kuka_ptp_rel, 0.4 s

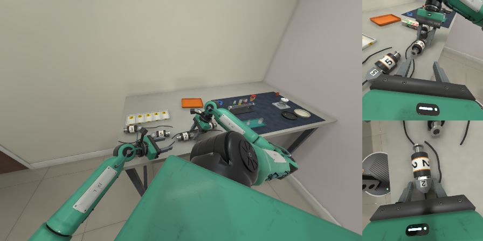R joints -48 35 63 120 -94 92 -59, 245 -570 825, 36 33 -87, 68 -73 0, 52. L joints 58 -14 -84 79 -84 41 -49, 331 -408 877, -41 -81 -41, -88 48 -7, 59. Torso joints 573. Camera 89 -80 1373, 33 -69 -65, -90 -43 0

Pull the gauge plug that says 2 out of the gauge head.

R: PTP_REL {A1 0.04, A2 -0.02, A3 -0.29, A4 -0.12, A5 -0.15, A6 -0.17, A7 -0.10}
R: GRIP(12.0)
